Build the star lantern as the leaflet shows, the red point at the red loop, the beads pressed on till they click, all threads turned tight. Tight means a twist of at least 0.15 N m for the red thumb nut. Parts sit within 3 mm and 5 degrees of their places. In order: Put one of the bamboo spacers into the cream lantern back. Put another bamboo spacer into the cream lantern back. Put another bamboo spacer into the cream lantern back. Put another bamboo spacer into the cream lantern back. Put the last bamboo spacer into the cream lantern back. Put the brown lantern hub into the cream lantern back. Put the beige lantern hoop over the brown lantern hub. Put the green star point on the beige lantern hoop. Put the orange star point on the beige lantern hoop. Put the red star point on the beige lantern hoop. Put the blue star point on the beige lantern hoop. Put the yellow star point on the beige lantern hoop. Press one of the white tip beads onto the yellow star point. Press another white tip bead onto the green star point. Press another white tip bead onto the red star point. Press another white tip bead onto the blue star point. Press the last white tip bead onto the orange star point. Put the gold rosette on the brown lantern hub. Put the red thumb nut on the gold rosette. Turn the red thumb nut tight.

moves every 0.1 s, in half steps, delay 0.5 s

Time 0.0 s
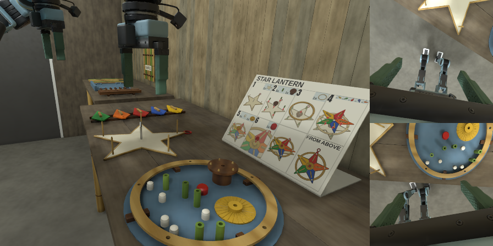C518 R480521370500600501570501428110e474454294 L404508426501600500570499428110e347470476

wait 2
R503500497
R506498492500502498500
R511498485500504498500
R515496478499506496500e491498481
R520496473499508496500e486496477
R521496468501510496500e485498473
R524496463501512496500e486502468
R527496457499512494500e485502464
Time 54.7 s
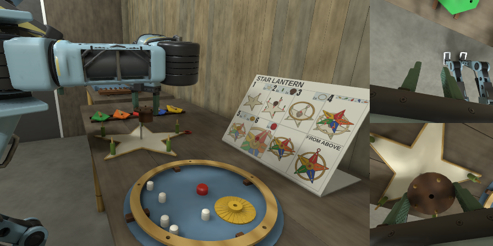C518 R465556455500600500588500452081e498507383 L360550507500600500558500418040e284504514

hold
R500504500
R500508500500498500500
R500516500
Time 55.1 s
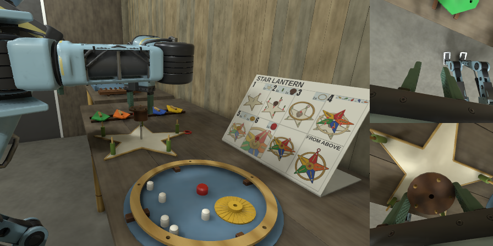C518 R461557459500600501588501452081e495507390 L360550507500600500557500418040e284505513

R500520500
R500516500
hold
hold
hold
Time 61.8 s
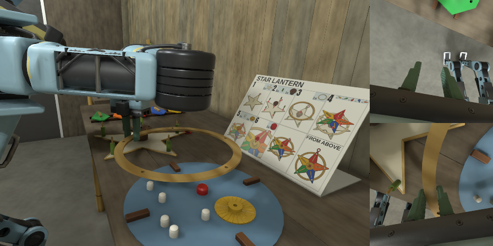C518 R461566414500600500591500458022e502512344 L360550507500600500558500418040e284504514

R435504608e447502615
R436506610e438504609
R437508608502498500500e433504598
R442510600e430504587
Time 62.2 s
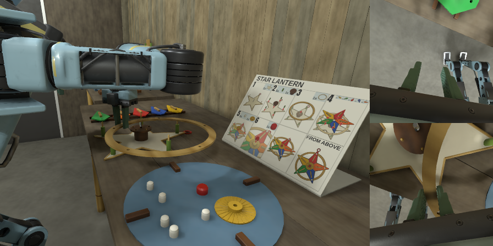C518 R447564437500600500591500459022e500511377 L360550507500600500557500418040e284504513

R455510577e442504565
R471508552
R490502525
R498500507
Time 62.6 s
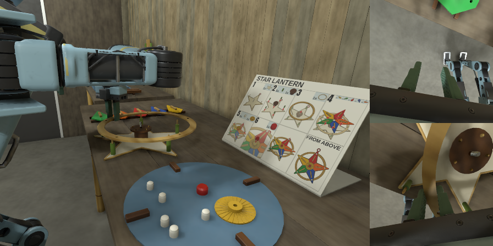C518 R433565460500600500592500460022e488512403 L360550507500600500558500418040e284504514

hold
hold
hold
hold
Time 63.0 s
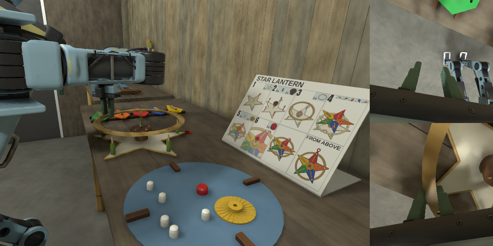C518 R424567475500600500592500460022e476513417 L360550507500600500557500418040e284505513

R502506500500498500500
R502514500498498500500
R502520500
R500520500
R500512500
hold
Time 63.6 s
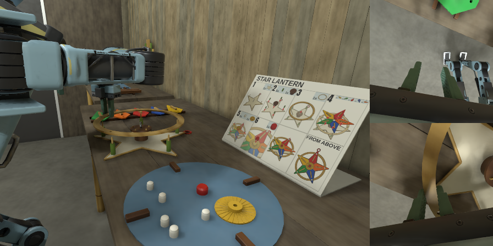C518 R424567475500600501592500460022e475513418 L360550507500600500557500418040e284504513

hold
R500510500
R500518500
R500522500
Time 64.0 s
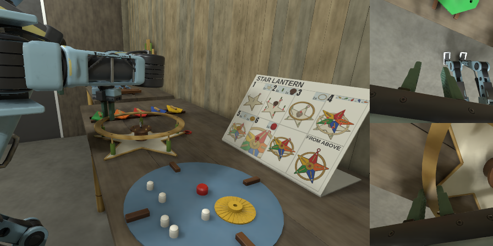C518 R424571475500600500592500461022e475515418 L360550507500600500558500418040e284504513

R500518500
R500512500
hold
hold
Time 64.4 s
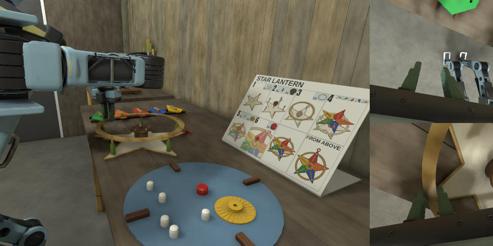C518 R424573475500600500592500461022e475516418 L360550507500600500558500418040e284504513

hold
R500500500500500500516
hold
hold
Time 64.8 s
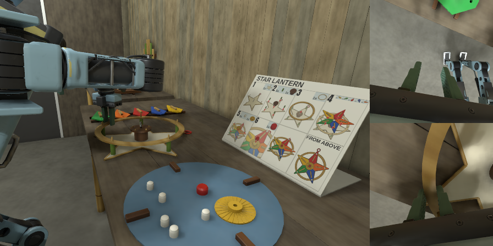C518 R424576475500600500592500461022e475518417 L360550507500600500558500418040e284504513

hold
hold
hold
R501484498 L512498505500488500490
R508468492 L526500512502474500500
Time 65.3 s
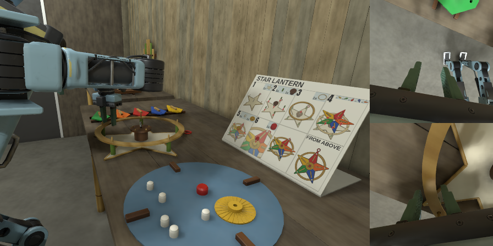C518 R424576475500600500592500461038e475518417 L360550507500600500557500418040e284504513

R532452472500502500500 L544514522502452500500
R557444445500504500500e556464443 L561532531500430500500
R577446426500504500500e568466422 L570544537500420500500
R585454418500506500500e570474405 L570548537500418500500
R588462413498506500500e567482394 L568548537502416500500
R590466411498506500500e557484388 L568548537502416500500
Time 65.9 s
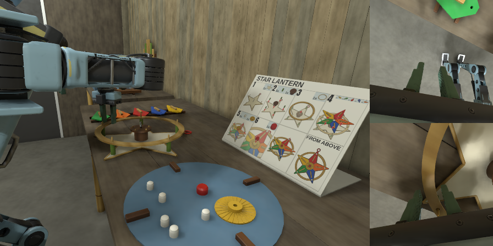C518 R425572474500600500592500461038e476516417 L362550509500600500565500424030e286504515

R591474408498504500500e550490381 L570546537502418500500
R594476410498504500500e540488375 L568540535502424500500
R593480408498506500500 L552530527502442500500
R594478410498506500500 L535514518502462500500
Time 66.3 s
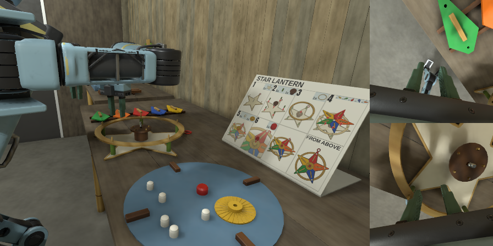C518 R440561460500600501591500458038e489510401 L376558516500600499595500470030e300505521

R591484408498506500500 L514508509500480500500
R592486410 L505502505
R592490410500504498500
R587492416498506500500e482494399
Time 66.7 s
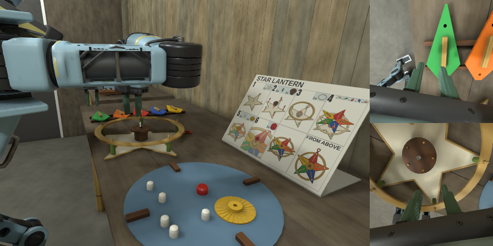C518 R459555441500600501589501455038e500507376 L391568524500600499596501529030e314508525

R567494435
R544496459500502500500
R522500480500502498500
L500500500
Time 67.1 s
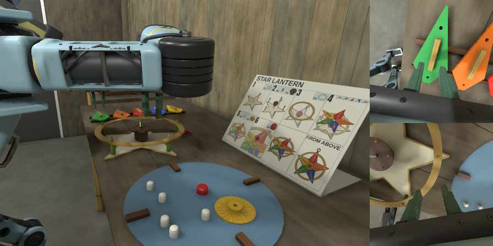C518 R480551422500600501587501451038e502507349 L396570526500600500589500546030e319509525

hold
hold
L500512500
L500524502500500498500
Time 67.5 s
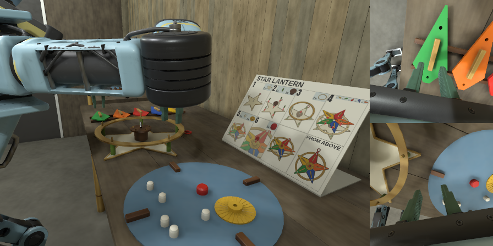C518 R494550407499600501586501449038e499506331 L396570526500600500589500546030e319509525

L500536502
L499542502
L500538502
L500528500500502500470
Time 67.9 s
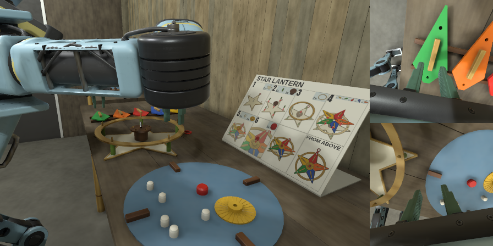C518 R495550407500600500586500448038e499507331 L396570526500600500589500546030e319509525

L500516500
hold
hold
R500500500
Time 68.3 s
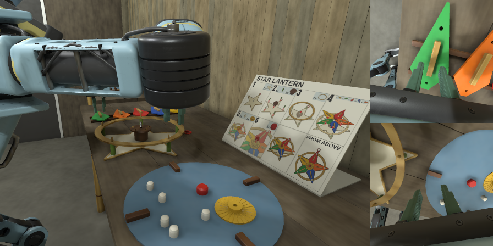C518 R495550407500600500586500448038e499507331 L396577527501600500589499546030e319512525

hold
hold
L500488500500498500500e498490500
L504476493500496500500e504484501
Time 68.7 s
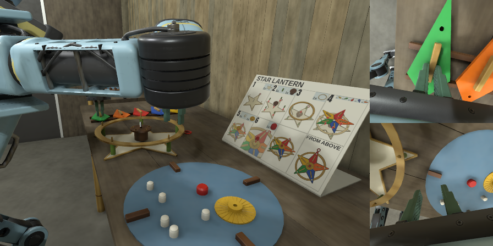C518 R495550407500600500586500448038e499507331 L396581527501600500589499545011e319514525

L518462473500486500500e517480502
L535458447500474500500
L552460424500466500500
L562466407500460500500
L567472400500458500500
L566474398500458500500
L568478397498456500500e597486483
